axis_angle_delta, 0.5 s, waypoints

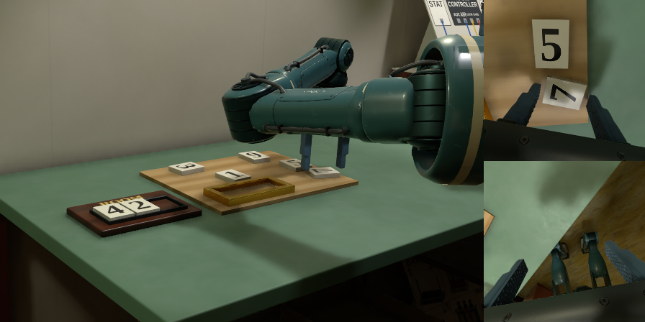R 416 4 280, 0 0 -100, 0 -100 0, 110. L 514 310 34, 0 0 -100, 36 -93 0, 66. Base. Camera -773 468 385, 96 0 -27, 1 -100 5

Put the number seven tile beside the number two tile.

left position: 0.0 0.0 -0.8
